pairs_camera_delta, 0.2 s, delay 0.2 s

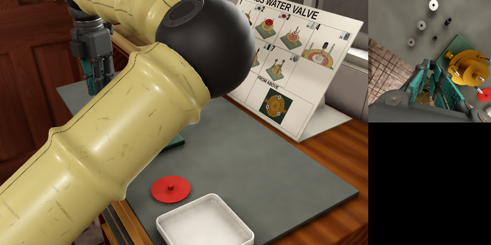R -207 -88 910, 5 85 53, 77 30 -56, 13. Camera 1405, -5 -84 -53

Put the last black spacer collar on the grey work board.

position x=-12 y=+35 z=+45 rotation rx=+0.9 ry=+6.3 rz=+4.3 grip=-12
